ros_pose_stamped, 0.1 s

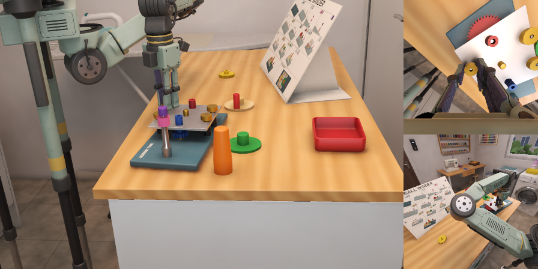R 415 -299 80, 0 0 -100, 50 -87 0, 26. Base. Camera 253 -1434 473, 20 90 -40, 97 -24 -6
pose: {position: {x: 0.4149, y: -0.2989, z: 0.0803}, orientation: {x: -0.966, y: -0.257, z: -0.002, w: 0.000}}
gripper: {position: 0.0256}
base: {forward: 0.0000, left: 0.0000, turn_left: 0.000}

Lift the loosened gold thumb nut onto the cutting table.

pose: {position: {x: 0.4153, y: -0.2998, z: 0.0831}, orientation: {x: -0.964, y: -0.267, z: -0.002, w: -0.002}}
gripper: {position: 0.0188}
base: {forward: 0.0000, left: -0.0001, turn_left: 0.000}
